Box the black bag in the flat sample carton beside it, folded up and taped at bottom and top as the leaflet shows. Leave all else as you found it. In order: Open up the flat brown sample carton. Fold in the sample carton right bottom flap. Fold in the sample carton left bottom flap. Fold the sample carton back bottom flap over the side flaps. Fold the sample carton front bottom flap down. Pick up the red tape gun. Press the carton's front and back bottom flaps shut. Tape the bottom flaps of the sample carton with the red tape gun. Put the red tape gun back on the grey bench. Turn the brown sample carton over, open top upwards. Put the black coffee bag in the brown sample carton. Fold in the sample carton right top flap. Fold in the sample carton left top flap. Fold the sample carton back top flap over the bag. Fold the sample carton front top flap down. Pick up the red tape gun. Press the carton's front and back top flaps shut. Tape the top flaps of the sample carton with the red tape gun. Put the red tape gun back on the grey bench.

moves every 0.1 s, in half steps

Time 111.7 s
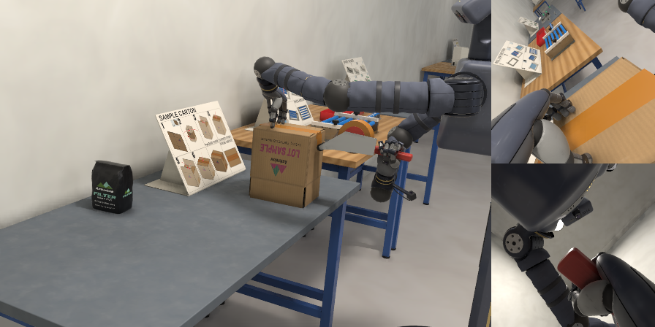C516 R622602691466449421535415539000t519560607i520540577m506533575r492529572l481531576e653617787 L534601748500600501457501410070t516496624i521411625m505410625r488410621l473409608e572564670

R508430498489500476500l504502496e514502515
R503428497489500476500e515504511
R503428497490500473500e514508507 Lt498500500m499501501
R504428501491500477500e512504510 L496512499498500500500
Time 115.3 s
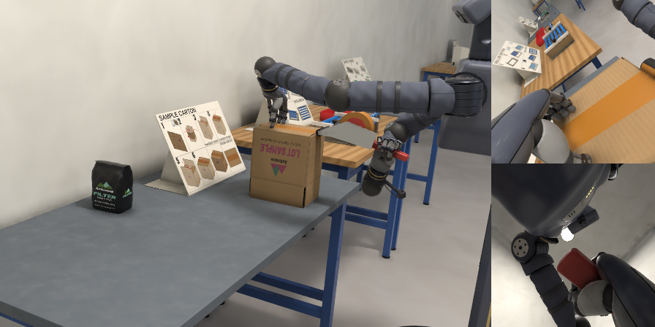C516 R621604694475450417549419534000t519560607i520540577m506533575r492529572l481532576e649613789 L534601748500600501457501410070t515496625i521410625m504411625r488410621l473409608e572564670

R491526504502500502500e497506488
R489528504e501510485
R489530504e502512483
R489530506e504514483
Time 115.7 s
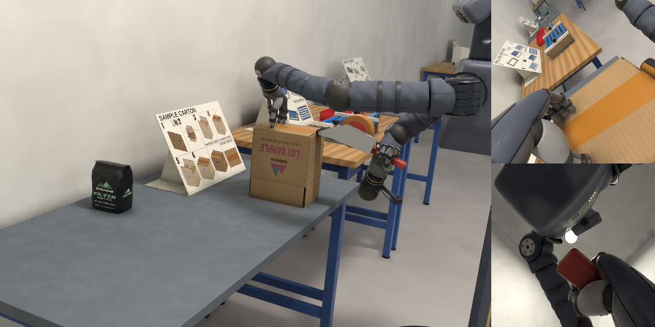C516 R620609694476451416552421532000t519559607i520539577m506533575r492529573l480533577e649614786 L534601748500600501457501410070t514496625i521410625m504410625r488410621l473409608e572564670

R489532506e504516481 Lt501499500
R487532507e506518480
R489524504e502512481
R489520504e499506484 Lt503500500
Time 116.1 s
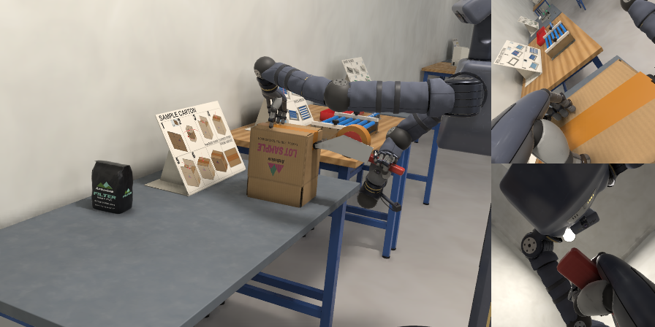C516 R619615694475450417549420533000t519560607i520540577m506533575r492529572l480533576e650617783 L533601748499600501457501410070t513495624i521410625m503410625r488410621l473409608e572563670

R491512504l504502496e498502490 Lt503500500m502500501
Re495500497
Lt503500500
Lt503500500
R495494503502498498500
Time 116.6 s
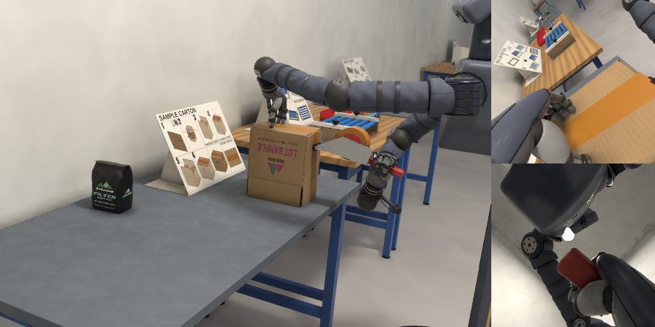C516 R619616694474450417549419534000t519560607i520540577m506533575r492528572l480534575e650617782 L533601748500600501457501410071t515496624i521410625m504410625r488410621l473409608e572563670

R500470500497498488500 Lt503499500m502500501
R505448497491498479500e507498525
R513438495491498477500e510498527
R517436494491498477500e513500524
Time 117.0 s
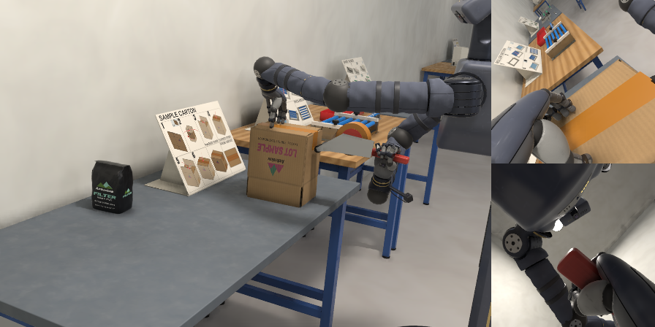C516 R621605694467449421535415540000t519560607i520540577m506533575r492528572l480534575e653617786 L533601748500600501457501410071t516496624i521410625m505410625r488410621l473409608e572564670

R513432495491500475500l504502496e517502521 Lt501499501
R511428496490500473500e516502517
R509426496490500473500e515504513 Lm500500502
R509426496491500475500e514506509 Lm500500501
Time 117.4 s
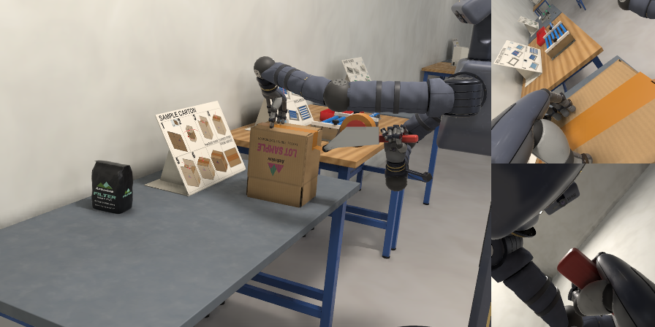C516 R623589693456450426516414548000t519560607i520540577m506533575r492528572l480534575e657618790 L533601748500600501457501410071t516496625i521410625m505411626r488410621l473409608e572563670

R509424502492500481500e508500510
R506420509496502489500e503494514 Lt501498500
R506420509498500490500e501492512 Lm500500501
R506420511498500490500e498490511
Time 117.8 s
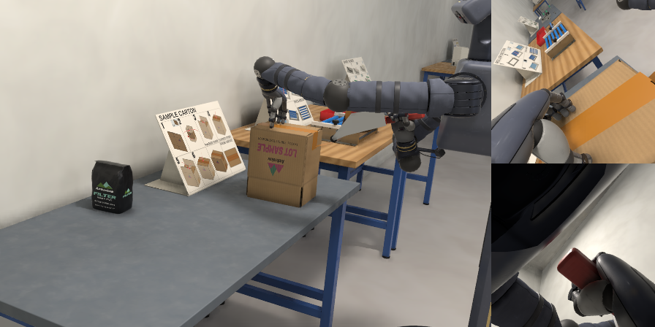C516 R625572694450452428506415553000t519560607i520540577m506533575r492528572l480534575e659618793 L533601748500600501457501410071t515496625i521410625m504411625r488410621l473409608e572564670

R506428517499500494500e499488513
R503434522500500498500e497486515 Lt501498500
R501436524500500498500e495486515
R502442520e495488513
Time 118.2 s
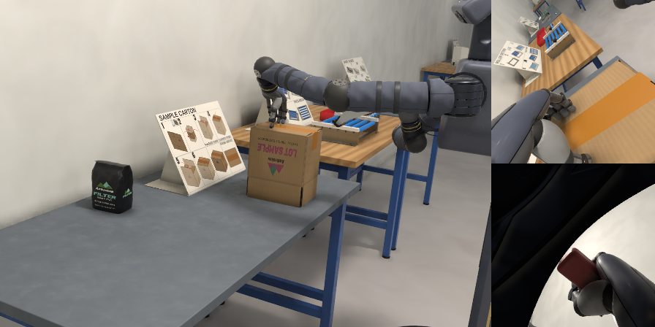C516 R626557699448452429502416555000t519560607i520540577m506533575r492528572l480534575e659616796 L533601748500600501457501410071t515496624i521410625m504410626r488410621l473409608e572564670

R503466512e495490507
Re498494502 Lt501498500
Re498496500
Re496494501 Lt500498500
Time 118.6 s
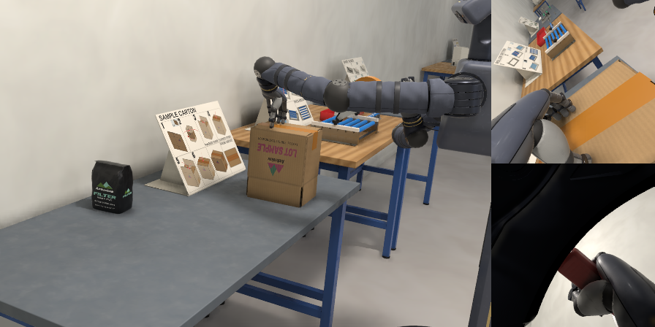C516 R626555700448452429503417555000t519560607i520540577m506533575r492528572l480534575e659616797 L533601748500600501457501410071t515496624i521410625m504410626r488410621l473409608e572564670

R498498500502500502500
hold
R495500503506500501500 L499510496t500503500i500495500m500495500r500495500l500496498
R483506514518496500500 L495486487t501512500i500487500m501484500r500487500l499489495
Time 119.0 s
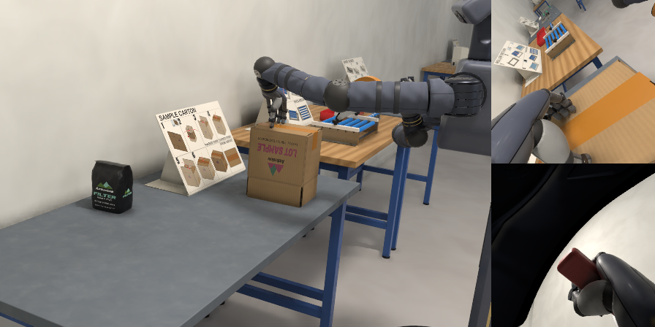C516 R625555700448454428501415553000t519560607i520540577m506533575r492528572l480534575e659615797 L533601747500600501457501410074t515497624i522408626m504408626r488408622l473408608e572564670

R473512524531490500500e502438573 L491460479t501525495i500480496m501477497r500482498l499482490
R471514527537488500500e505424581 L491440475t500524493i499477490m500477493r500480494l499480488
R475512526537488500500e507420572 L491436469t499520490i499485491m500482490r500481491l500486491
R474512524536490498500e509416568 L492434463t500511493i500488492r500486493
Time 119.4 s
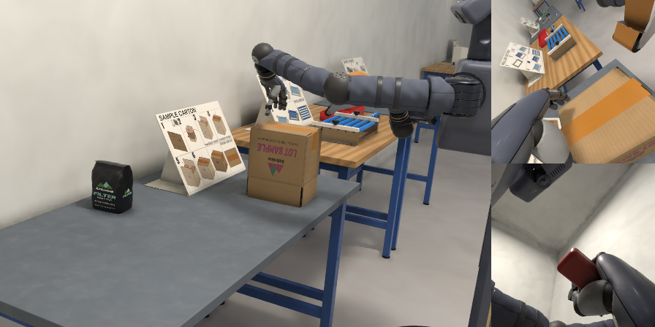C516 R619559705454475415496405530000t519560607i520540577m506533575r492528572l480534575e660601813 L531589741500600500457500410096t515524617i521384618m504382618r488383615l472388597e571558667

R472514522538490498500e509412559 L493436459t498505496i500494496m500495496l500495496
R471514525539490500500e513416550 L490436455t500501498l500496496
R473514524537488500500e512416545 L490436455l499496496
R474514524537488500500e508416535 L492436455t501500500l499497497
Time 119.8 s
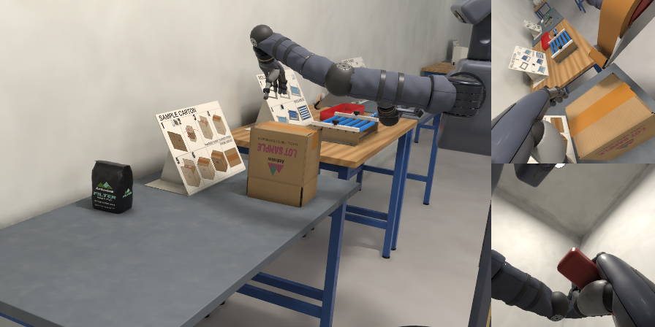C516 R613564710462500407492400503000t519560607i520540577m506533575r492528572l480534575e663583825 L529575731500600500457500410096t515524615i521379615m504379616r488379613l473386595e571551662

R472512522537490500500e504414528 L494436454
R472512522537490500500e500412518 L494436452
R472512522539488500500e499412513 L492436453
R470512523539488500500e495408507 L492436455
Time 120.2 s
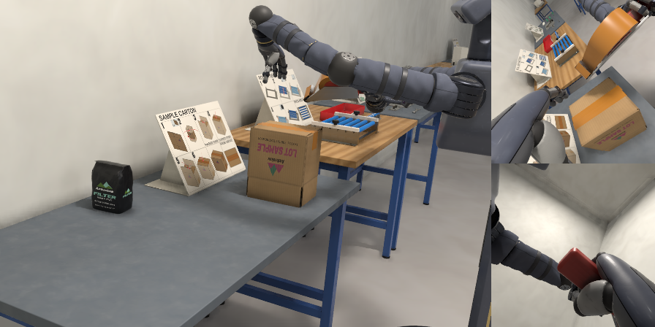C516 R607568715471526408491403476000t519560607i520540577m506533575r492528572l480534575e663565830 L527560721500600500457500410096t515526615i521379615m504379616r488379613l472385594e571543659

R470512523537490500500e491408498 L493438457
R472512522537490500500e490406492 L498442462500498500500
R472512520539490500500e489410486 L506450472500496500500
R472512520539488500500e482410475 L522466495502488500500
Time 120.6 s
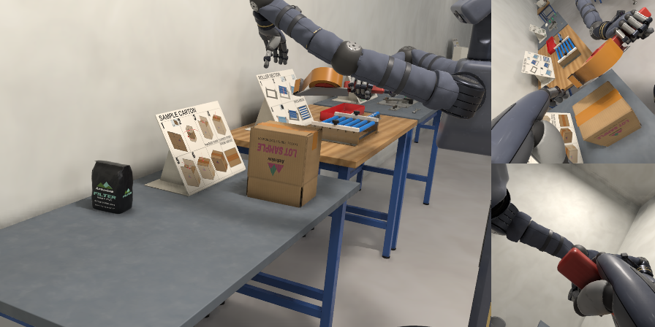C516 R601572721479550416491413451000t519560607i520540577m506533575r492528572l480534575e661546828 L527548714500600501460501409096t515526615i521379615m504379616r488379613l472385594e573535658

R472514520537488500500e481416469 L538484516504482499500
R471512519537490500500e480422463 L550496532506478499500
R473512518537490500500e479426460 L556502541508474498500
R474512520537488500500e476432454 L561502544508474498500
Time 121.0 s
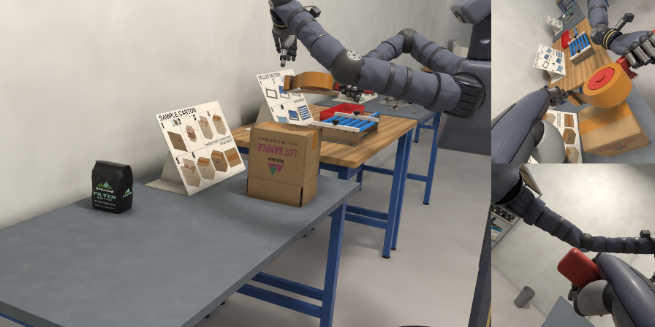C516 R595576726488571430495430429000t519560607i520540577m506533575r492528572l480534575e656529821 L538548722500600505477505403096t515526615i521379615m504379616r488379613l472385594e572541646

R474512520537488500500e476448456 L561504546510474498500
R471512519537490500500e477466462 L561504546510474498500
R475512516533490501500e479478470 L559504545507474496500
R486506509519494502500e488488482 L556504543508474498500
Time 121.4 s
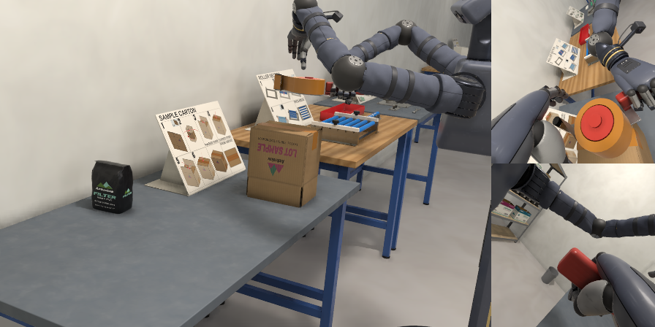C516 R589580730495586449500449414000t519560607i520540577m506533575r492528572l480534575e651521812 L551549732500599511497511401096t515526615i521379615m504379616r488379613l472385594e572544640

Re497494495 L554502541508476498500e508474480
L534500525504486499500e510464481
R504494501501500506500 L514498507502496500500e506482490
hold
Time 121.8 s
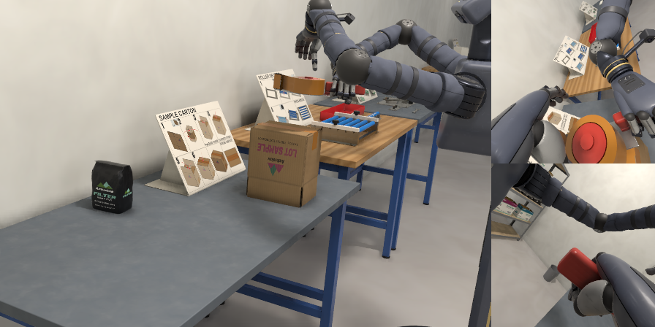C516 R589580730494586450500450414000t519560607i520540577m506533575r492528572l480534575e651520812 L557549737499599513506513401096t515526615i521379615m504379616r488379613l472385594e573539637

hold
hold
R500498500499500504500
R503498503503504503500 L504506501
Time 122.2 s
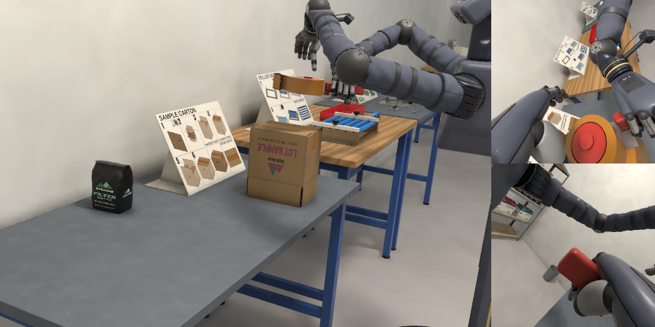C516 R589580730494586449500449414000t519560607i520540577m506533575r492528572l480534575e651521812 L557549737499599514506514401096t515526615i521379615m504379616r488379613l472385594e573539637

R503498512510508500500 L502520502
R501498514512510499500 L500536500
L500550498e501516484
L502558498
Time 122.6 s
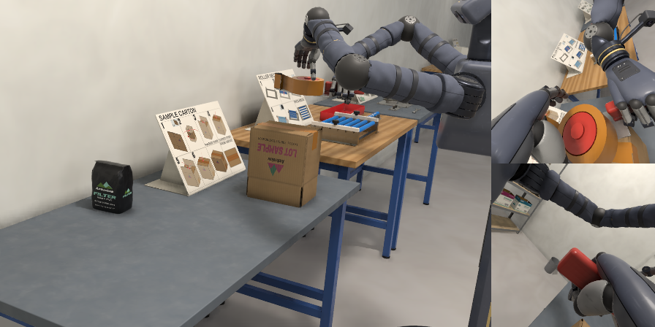C516 R589581733494589455494454411000t519560607i520540577m506533575r492528572l480534575e653517811 L557558737499599513506513401096t515526615i521379615m504379616r488379613l472385594e573542635

L502560500
L502550500
L502524500
hold
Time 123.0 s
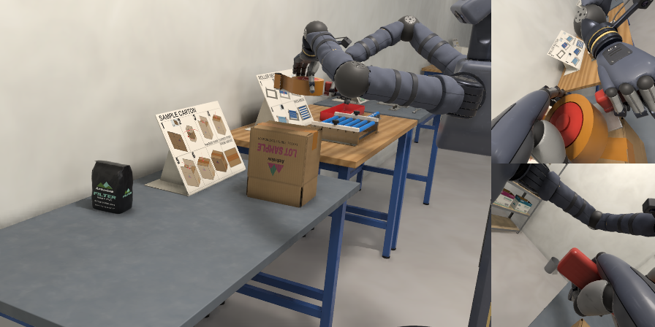C516 R589581733493589455494454411000t519560607i520540577m506533575r492528572l480534575e653517811 L557567737499599513506513401096t515526615i521379615m504379616r488379613l472385594e573547633

hold
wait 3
R503496497
hold
R502496500
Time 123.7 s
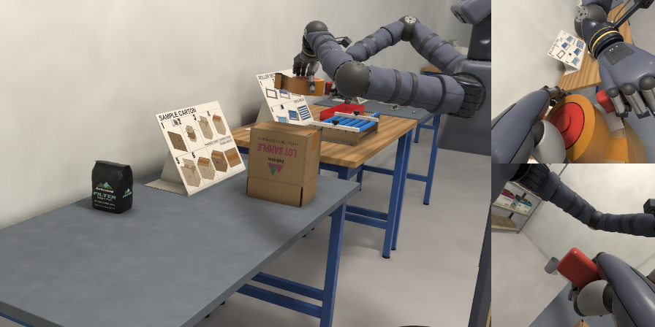C516 R589580732493589455494454411000t519560607i520540577m506533575r492528572l480534575e653517811 L557566737499599513506513401096t515526615i521379615m504379616r488379613l472385594e573547633

hold
hold
Lt500496503i500506504m500505504r500506504l500505504
Lt500495503
Li500506504m500505504r500506504l500505504
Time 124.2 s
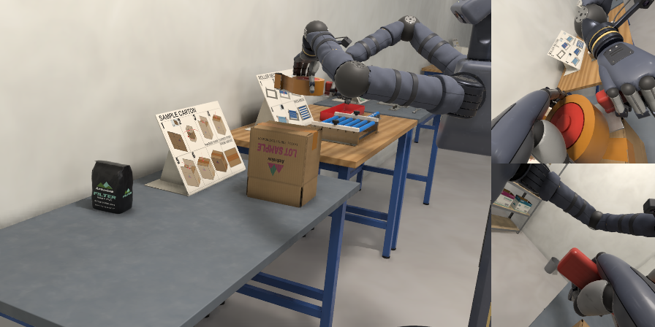C516 R589581732494589455495454411000t519560607i520540577m506533575r492528572l480534575e653517811 L557566737499599514506514401096t515523617i521383618m504383619r488384616l473391599e573547633

Lt500497501i500501500m500506503r500506503l499508505
Lm500506503r500505503l499507505
Lt500498501m500506503r500505503
Lt500497502m500505503r500504503l500505502
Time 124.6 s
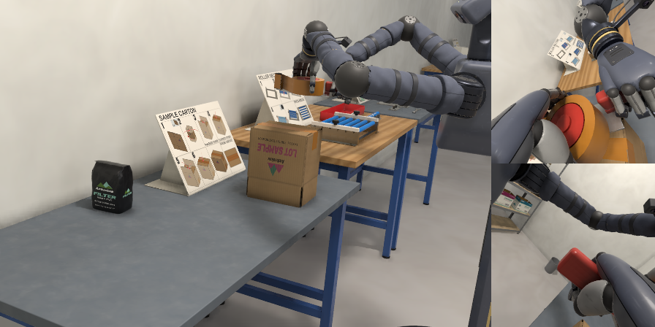C516 R589581732494589455495454411000t519560607i520540577m506533575r492528572l480534575e653517811 L557566737499599513506514401096t515520618i521384618m504389623r488389620l472399604e573547633

Li500499500m500504503r500505502l500502501
Lt500496503m500499500r500506501l500498499
Lt500496503r500506501l500496498
Lt500495503r500499500
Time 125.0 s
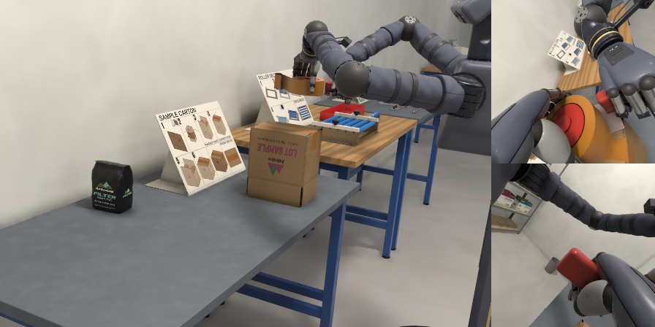C516 R589581732494589455495455411000t519560607i520540577m506533575r492528572l480534575e653517811 L557566737499599513506514401096t515517621i521383618m504389623r488394621l472399604e573547633

Lt500493502i500504502m500504501r500499501l500497498
Lt500476505i500513505m500509502
Lt501461503i500521506m500515502r500507502
Lt501457501i499523506m500516502r500511503
Lm500517502r500512503
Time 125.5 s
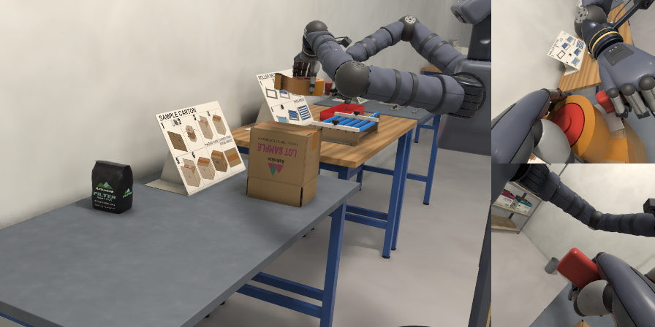C516 R589581732494589455494454411000t519560607i520540577m506533575r492528572l480534575e653517811 L557566737499599514505514401096t516507623i521389620m504391624r487393622l472396602e573547633

Lm500517502
Lr501509502
Lt499462500
R500498500502500500500t502509494i500498495m500499496r500500497l502501498
Rt500501499i500500499m500500499r500500499l501500500
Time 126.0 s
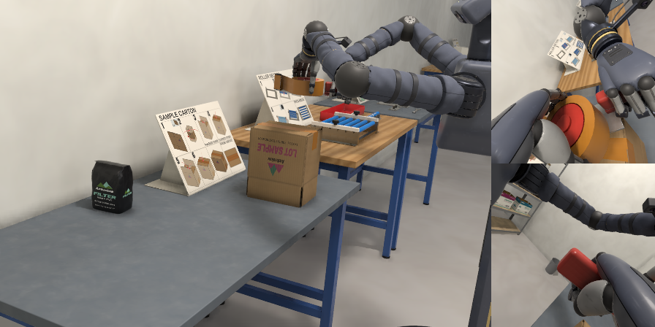C516 R589581732495589455494454411000t519559607i520540577m506533575r492528573l480534576e652517811 L557567736499599514505514401096t516507624i520389619m503391624r487394622l472396602e573547633

Rt500499500i500501500m500501500r500501501l499501500
Rt500498501i500501501m500502501r499502501l499501500
Rt500498501i500502501m500502501r499503501l498502500
R502498500t499488508i501503513m500508515r498508514l495507511
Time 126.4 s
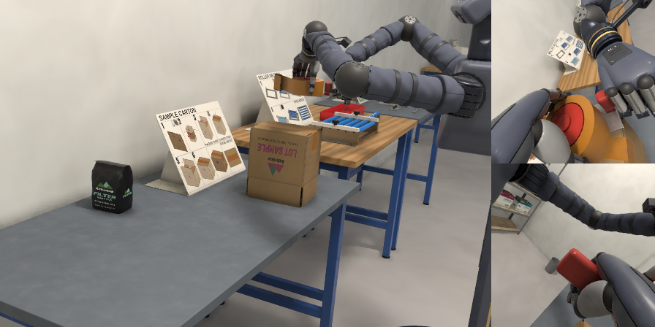C516 R589581732495589455494454411000t519556609i520541580m506535578r491530575l478535578e652517811 L557567736500599513505513401096t516506624i521388619m503390624r487393621l472396602e573547633

R502498500500500502500t497463515i501522538m499529537r496540541l492526530 L502498502t498463500m502518502
Rt496438513i503556543m498560544r496564544l492559528
Rt498435504i500552532r497556531l497557516
Rt499465501i500537510m500535512r500533508l498535500
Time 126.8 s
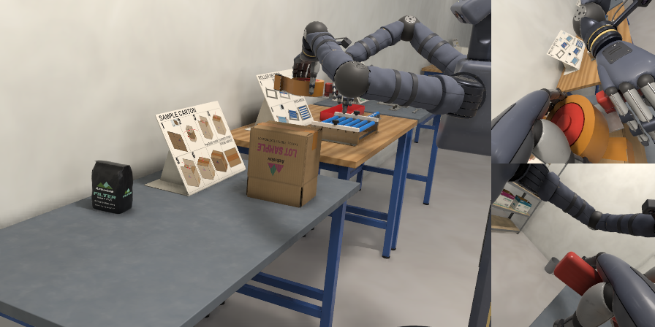C516 R589580732494589455494454411084t515492624i522592626m504590624r487590622l471592608e653517811 L557567737499599513505513401096t516506624i521388619m504390624r487393621l472396602e573547633

Rt500491500i499510501m500514502r501514500l502513496 Lt497463500r502511503
Rt500505502i499505500m500507501r501508499l500505498
Ri500504499r500507500
Rm500503500l500502499
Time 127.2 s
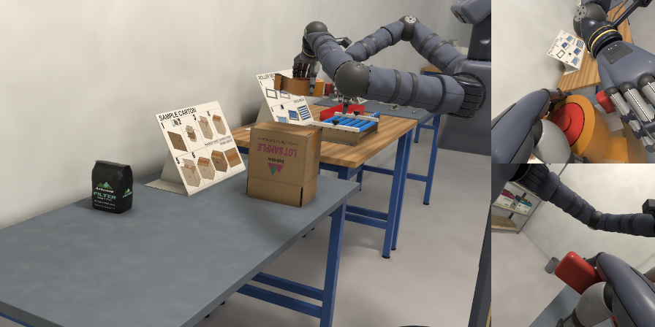C516 R589580732494589455494455411092t515492624i521599626m504600625r488601622l472600605e653517811 L557567737499599513506513401096t516506624i521388619m504390624r487392621l472396602e573547633

Rr500502500 Lt496464500r502512503
hold
Ri500501500
Rl500501499
hold
B503500500
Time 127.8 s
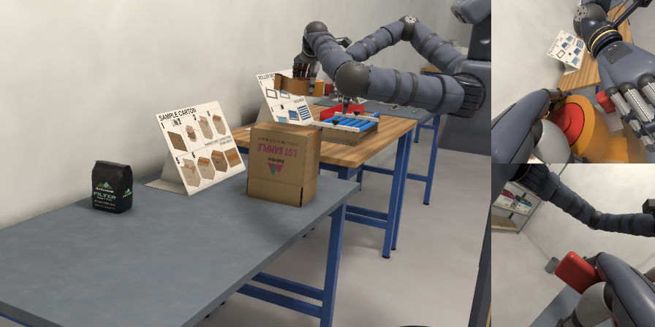C516 R589580732494589455494455411093t515493625i521601625m504601625r488602622l472598605e653517811 L557567737499599513506513401096t515506624i521388619m504390624r487392621l472396602e573547633

B514500500
B528500500
B541500499
L487502505 B550500498
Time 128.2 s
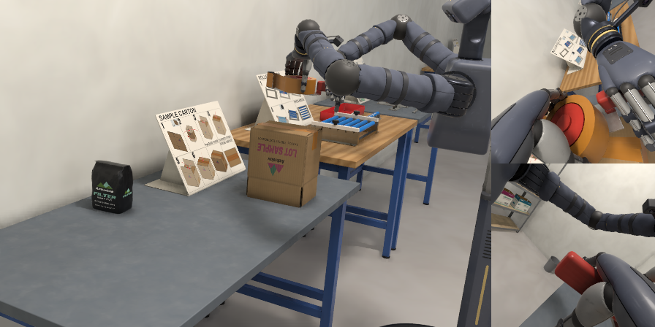C516 R580580736494589455495455411093t515493625i521601625m504601625r488602622l473598606e642517815 L548566740499599514506514401096t515506624i521388619m504390624r488392621l472396602e563547637

B552500498
L500496502 B548500499
B540500500
B527500500
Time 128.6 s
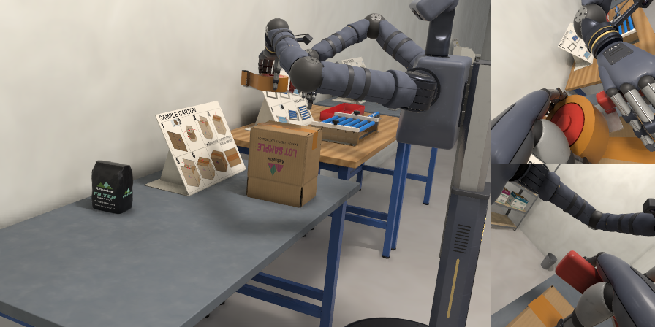C516 R559581746494589455494454411093t515493625i521601625m504601625r488602622l473598606e623517824 L526567750500599513506513401096t515506624i521388619m504390624r488392621l472396602e544547646

hold
Lt496465500m502519502r501513503
hold
hold
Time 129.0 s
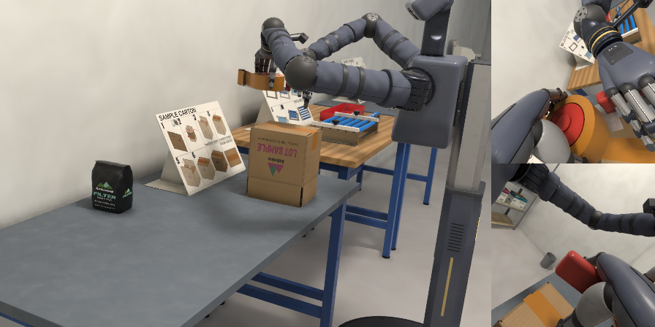C516 R558580747494589455494455411093t515493625i521601625m504601625r488602622l473598606e621517825 L526566751499599513505513401096t515506624i521388619m504390624r487392621l472396602e541547647

hold
hold
hold
hold
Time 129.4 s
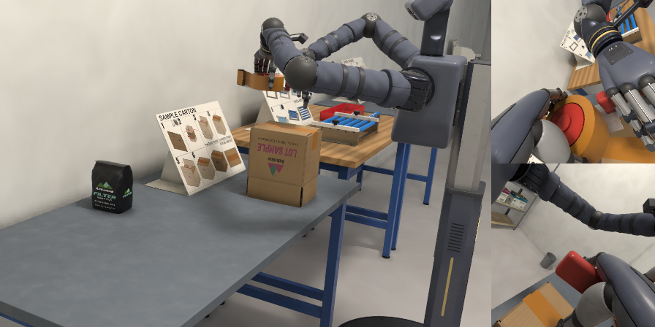C516 R557581747494589455494454411093t515493625i521601625m504601625r488602622l473598606e621517825 L524567751499599513506513401096t515506624i521388619m504390624r487392621l472396602e542547647

hold
R505468515e517496513
R503438532e532488518
R505426540
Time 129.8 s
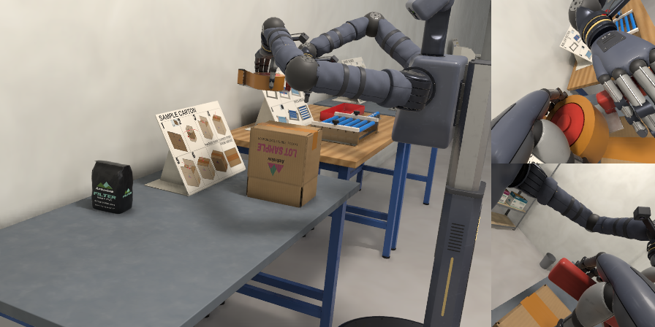C516 R558574750494589455494455411093t515493625i521601625m504601625r488602622l472598606e624516827 L525567751499599513506513401096t515506624i521388619m504390624r487392621l472396602e542547647

R508424537e535482511 Li498519505r502514503
R508424535e532490514
R506434536500502500500 L496496493
R504464546497514505500 L474498463500504500500
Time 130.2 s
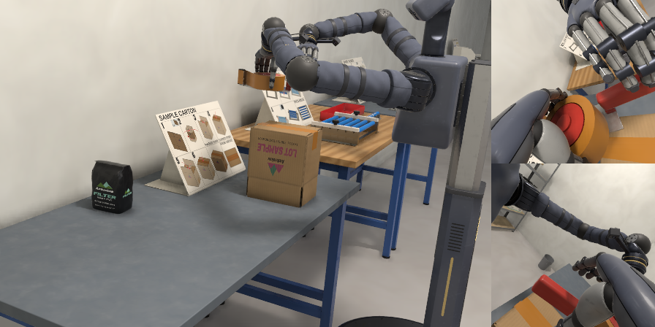C516 R559558758493589455494455411093t515493625i521601625m504601625r488602622l472598606e632512830 L525566750499599513506513401096t515506624i521388619m504390624r488393621l472396602e542547647

R502494555493526508500 L450500429502506500500
R502508557492532510500e562532550 L445512416502506500500
R504510554492532510500e566540551 L449524415500506500500
R504510554490532510500 L454538418500506500500
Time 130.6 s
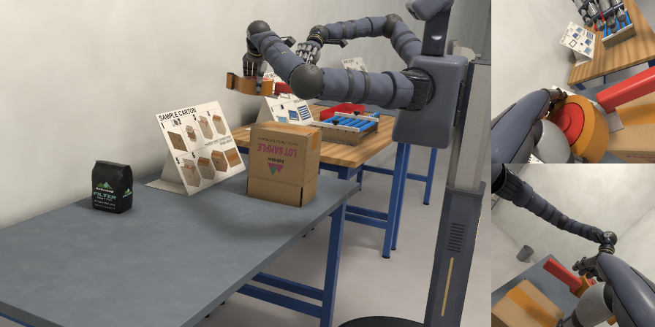C516 R559558771477585453478449417093t515493625i521601625m504601625r488602622l472598605e646518840 L513570733500599514501514401096t515506624i521388619m504390624r488393621l472396602e545551637

R502510557490534512500 L458548421500506500500
R502510557492534512500 L467560423500506500500
R504508554492532510500e561542528 L474568428500506500500
R504508554492532510500e558546524 L479574431
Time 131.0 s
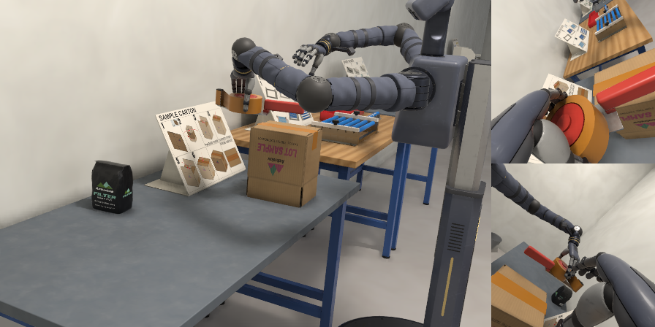C516 R558560783458579456463441429093t515493625i521601625m504601625r488602622l472598605e660526847 L505583717500599514496514401096t515506624i521388619m504390624r488393621l472396602e549558627

R502510557492532510500 L479574433500504500500
R502510555492532510500 L481574430498504500500
R502510555494532511500 L485574430498504500500
R504510554494534511500 L487574429500504500500t496466500r501515503
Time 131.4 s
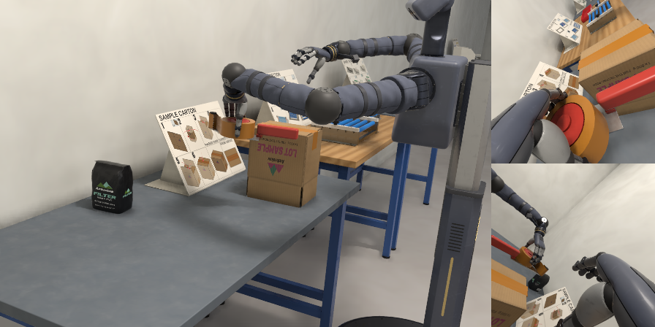C516 R558562796442573464452433443093t515493625i521601625m504601625r488602622l472599605e672536850 L501601701500599514493514401096t515506624i521388619m504390624r488393621l472396602e555564619

R504510554492534510500 L488572427500504500500
R501510553490532510500 L490572426500504500500
R501510551492532510500 L493570430500504498500i498519505r502514503
R500510545494528510500 L495560438500504498500
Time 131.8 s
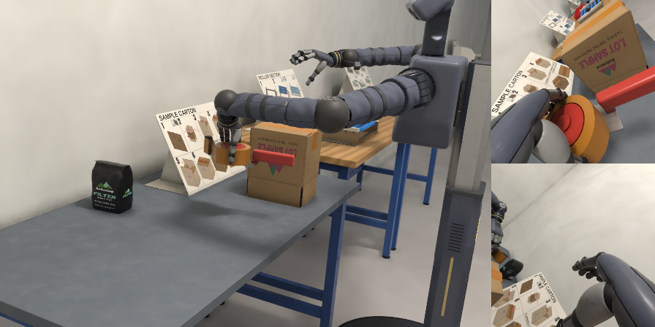C516 R558564809428566476445426461093t515493625i521601625m504601625r488602622l472599605e681545851 L498617685501599514490514401096t515506624i521388619m504390624r487393621l472396602e559568615

R500506537494522510500 L499548447500504500500
R502506536495522507500 L500544453
R503506532495520505500 L501540457498502500500
R502504528495516505500 L501536459
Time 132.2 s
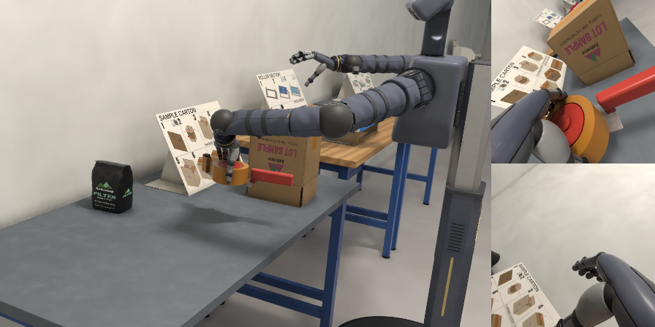C516 R557565817422561486444422474093t515493625i521601625m504601625r488602622l472599605e685555851 L498628674502599514488514402096t515506624i521388619m504390624r487393621l472396602e561571613

R500506529495516505500 L500534461500502500500
R500506531495518507500 L501538465
R500506539496524509500e509524496 L501554477500502500500
R500508547494530510500e509518496 L499572488
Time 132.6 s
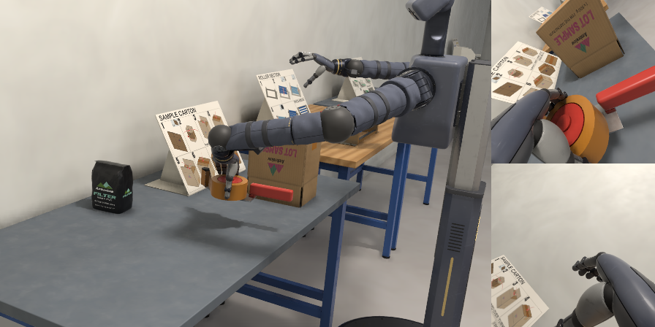C516 R557567825418557496444418485093t515493625i521601625m504601625r488602622l472599605e687562851 L498639667502599514487514402096t515506624i521388619m504390624r487393621l472396602e562574613

R499506551492534512500 L501582496
R499510553490534512500 L502580500t496467500m503520502
R499510553492532512500 L500554500
R500512549491530508500 L500524500
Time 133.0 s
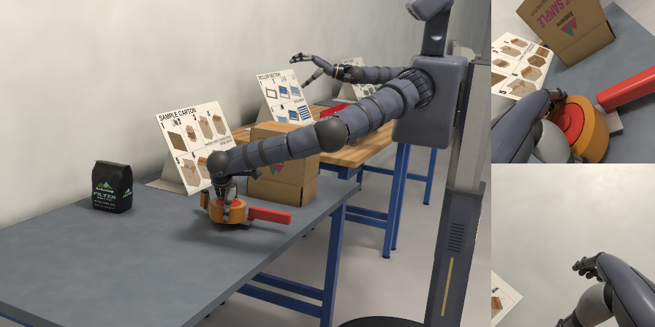C516 R557568837414549514451413504093t515493625i521601625m504601625r488602622l472599605e688565850 L497655666502599514486514402096t515506624i521388619m504390624r488393621l472396602e560581618

R508512529492522493500 L502512500
R516516509493512479500 L502512500
R521516493494504471500
R523518485490502465500 L502498500
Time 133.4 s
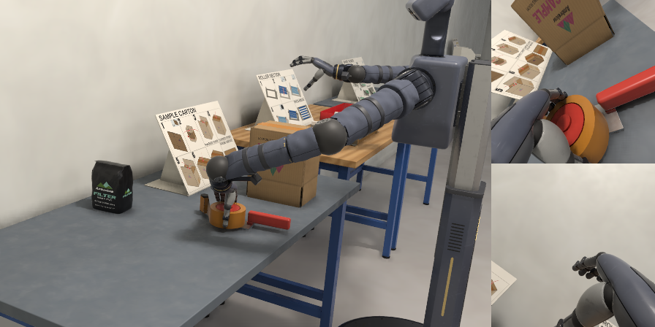C516 R559572840423560520442420515093t515493624i521601625m504601625r488602622l472599605e689563850 L497658666502599514486514402096t515506624i521388619m504390624r488393621l472396602e559583620

R523518485490500465500 Li497519505m502520502r501515504
R524518487490500465500
R524518487492500465500 Lr502517504
R523520485492498465500
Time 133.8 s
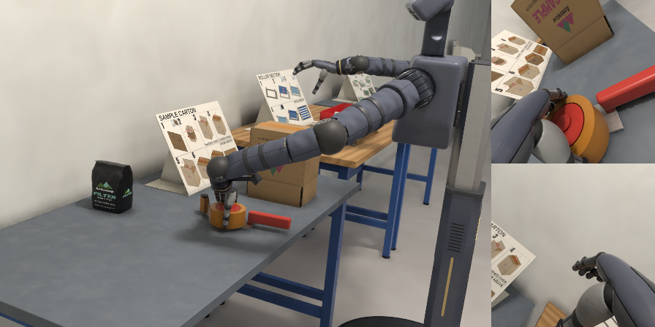C516 R565577837442580516423440520093t515493624i521601625m504601625r488602622l472599605e689560850 L498658666502599514486514402096t515506624i520388619m504390624r487393621l472396602e559583619

R521522485490498465500
R521520485490500463500 L500496500
R521520485490500463500
R521520485490500465500
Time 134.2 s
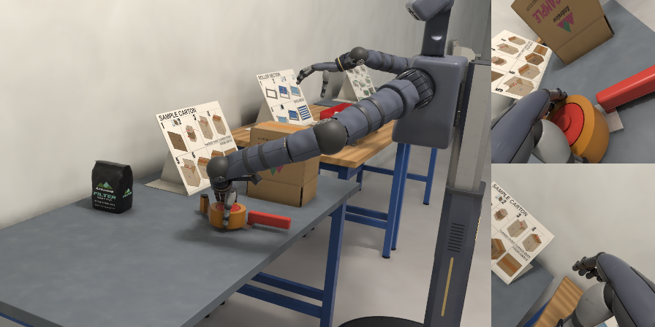C516 R571582833466593509409464523093t515493624i521601625m504601625r488602622l472599605e684560851 L498658666501599514486514402096t515506624i521388619m504390624r487393622l472396602e559583619

R522520487490500465500
R520518488493500469500
R512510491496500480500
hold
